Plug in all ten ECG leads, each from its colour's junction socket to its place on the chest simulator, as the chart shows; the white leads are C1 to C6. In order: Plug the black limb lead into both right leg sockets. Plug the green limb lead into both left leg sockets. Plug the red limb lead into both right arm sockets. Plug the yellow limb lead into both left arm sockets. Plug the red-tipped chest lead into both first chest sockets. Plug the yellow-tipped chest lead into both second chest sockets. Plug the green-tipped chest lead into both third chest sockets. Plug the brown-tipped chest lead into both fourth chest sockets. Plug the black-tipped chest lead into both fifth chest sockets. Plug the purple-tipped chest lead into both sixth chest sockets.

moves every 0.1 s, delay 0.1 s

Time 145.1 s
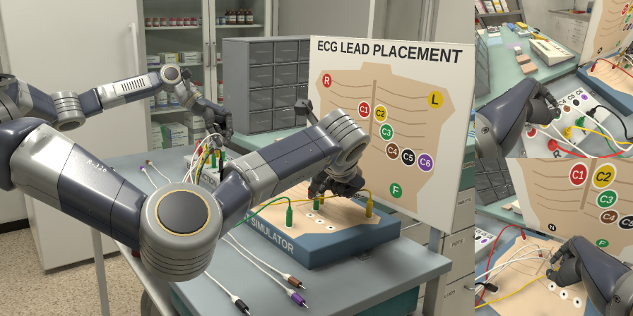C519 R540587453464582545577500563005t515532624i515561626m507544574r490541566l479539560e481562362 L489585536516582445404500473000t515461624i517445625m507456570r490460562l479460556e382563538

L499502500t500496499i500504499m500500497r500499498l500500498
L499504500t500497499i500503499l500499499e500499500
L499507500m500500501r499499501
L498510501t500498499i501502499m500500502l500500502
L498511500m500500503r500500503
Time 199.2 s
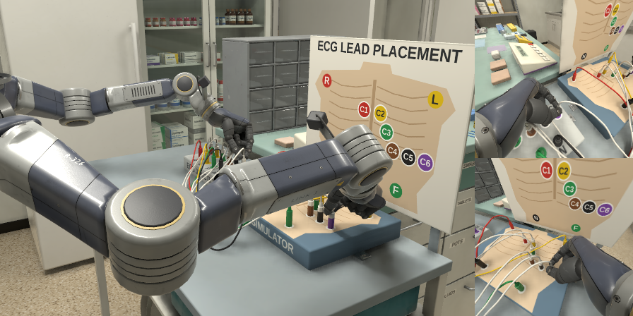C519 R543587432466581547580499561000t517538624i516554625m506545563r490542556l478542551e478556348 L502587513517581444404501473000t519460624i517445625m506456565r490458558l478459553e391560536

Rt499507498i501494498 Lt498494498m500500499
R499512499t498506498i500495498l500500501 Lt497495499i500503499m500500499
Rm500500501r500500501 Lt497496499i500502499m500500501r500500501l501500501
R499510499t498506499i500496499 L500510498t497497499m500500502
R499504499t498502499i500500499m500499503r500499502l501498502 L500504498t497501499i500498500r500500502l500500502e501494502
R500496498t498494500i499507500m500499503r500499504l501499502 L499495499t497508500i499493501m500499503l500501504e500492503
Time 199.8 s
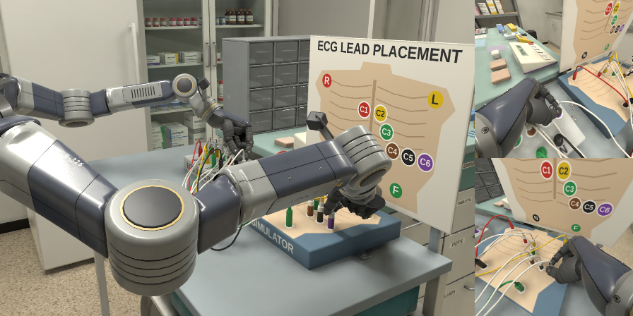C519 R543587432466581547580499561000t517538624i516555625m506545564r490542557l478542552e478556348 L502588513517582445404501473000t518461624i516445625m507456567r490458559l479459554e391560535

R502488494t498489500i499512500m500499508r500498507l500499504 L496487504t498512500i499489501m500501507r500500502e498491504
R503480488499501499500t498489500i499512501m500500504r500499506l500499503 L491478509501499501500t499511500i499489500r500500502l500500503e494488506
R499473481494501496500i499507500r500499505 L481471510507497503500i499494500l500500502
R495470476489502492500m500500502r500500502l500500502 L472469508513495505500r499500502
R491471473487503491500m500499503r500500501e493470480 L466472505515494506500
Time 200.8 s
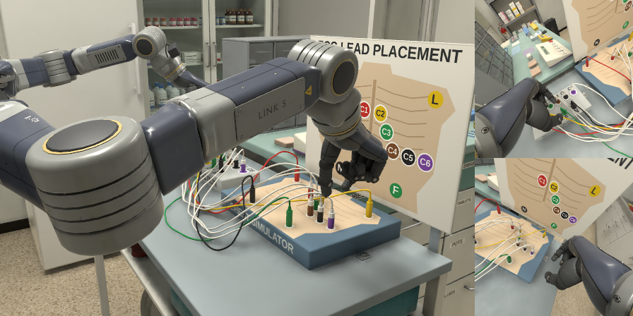C519 R538566409488598518584501554015t515526624i515568625m507543574r490540566l479540559e470534331 L476566518508598480410499457014t515474624i515433626m507457574r490459565l479461560e377535545

R483483473487503492500 L464483496514494507500r500501501e489469499
R487484478489502493500 L470485497511495506500e494477498
R492492487494501496500 L482492499506497504500e499492499
R497497496498500499500 Le502500500
L500500500
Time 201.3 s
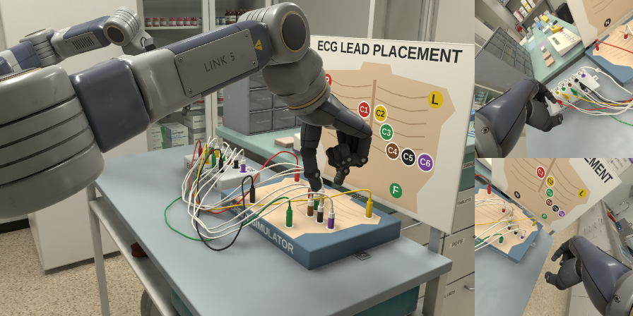C519 R532559397501600501586499550015t515526624i515568625m507543574r490540566l478539560e460523324 L461559518500600500414500449014t515474624i515433626m507457574r490460566l479461560e371522545

hold
hold
L498499499
hold
hold
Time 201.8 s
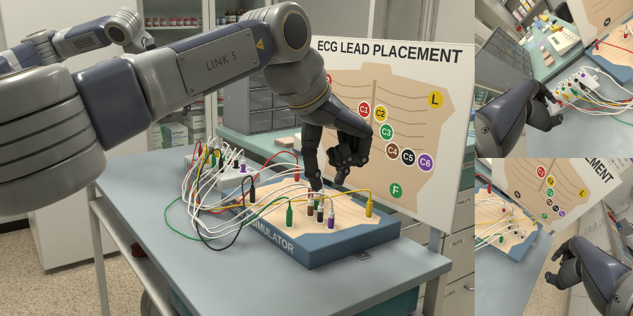C519 R532559397500600500586500551015t515526624i515568625m507543574r490540566l478539560e460523324 L461559517499600500414499449014t515474624i515433626m507457574r490460566l479461560e372522545

hold
hold
hold
hold
hold
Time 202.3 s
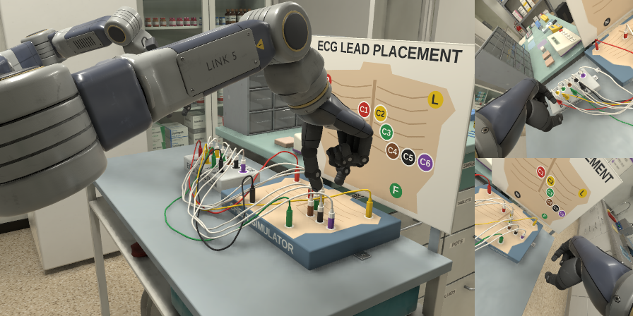C519 R532559397500600500586500551015t515526624i515568625m507543574r490540566l478539560e460523324 L461559517499600500414499449014t515474624i515433626m507457574r490460566l479461560e372522545

hold
hold
hold
hold
hold
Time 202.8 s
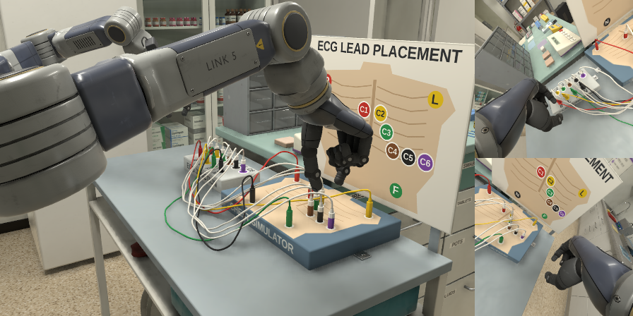C519 R532559397500600500586500551015t515526624i515568625m507543574r490540566l478539560e460523324 L461559517499600500414499449014t515474624i515433626m507457574r490460566l479461560e372522545

done
